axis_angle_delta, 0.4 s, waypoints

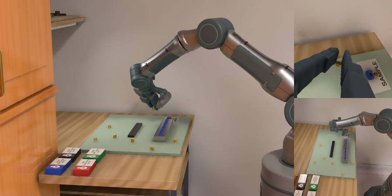R 712 -293 63, 7 -76 -65, -97 10 -22, 12. Base. Camera -192 1583 536, 44 -87 -21, -89 -45 -1

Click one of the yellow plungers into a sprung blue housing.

position: -1.6 1.8 0.9; rotation: 0.57 -0.46 -0.68 40.0; gripper: 0.9
base: 0.0 0.0 0.0
